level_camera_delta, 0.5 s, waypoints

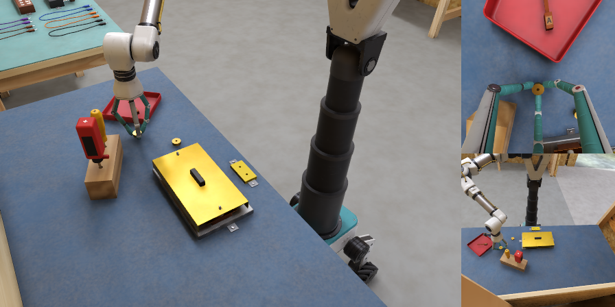R -297 786 980, 0 100 0, 99 0 -16, 22, tips 0 -17 199, 15 9 200, -15 9 199. Base. Camera 808, 0 67 75, 100 0 0

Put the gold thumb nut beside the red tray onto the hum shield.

R506428495500479500486t500511497i485491494m514492495 B500500500
